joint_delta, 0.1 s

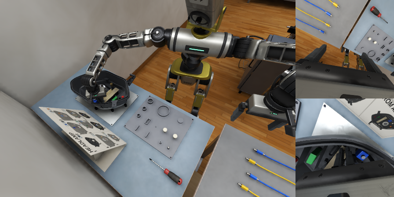R joints 57 78 -65 82 -96 82 -27, 405 -515 91, -1 0 -100, 51 -86 0, 8. L joints 124 44 -103 87 -66 103 -138, 459 240 366, 0 0 -100, 0 -100 0, 110. Torso joints 394. Base. Camera 763 -15 836, -52 -23 -82, -32 94 -7

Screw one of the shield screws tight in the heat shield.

R492497510493497502790492 L500500500499500500500500 B500500500
